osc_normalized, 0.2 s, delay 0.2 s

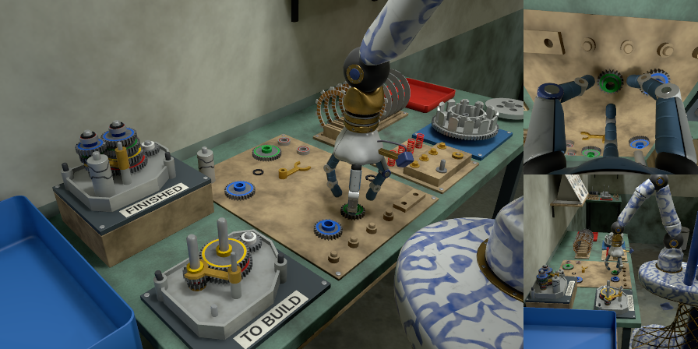R 364 103 38, 1 0 -100, 13 99 0, 54, tips 0 -35 147, 30 18 147, -30 18 147. Base. Camera -231 552 528, 79 -34 -51, -42 -91 -3

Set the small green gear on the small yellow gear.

[0.001, 0.000, -0.047, 0.000, 0.000, 0.000, 0.38, 0.000, 0.024, 0.000, -0.024, -0.013, 0.000, 0.018, -0.012, 0.000, 0.000, 0.000, 0.000]
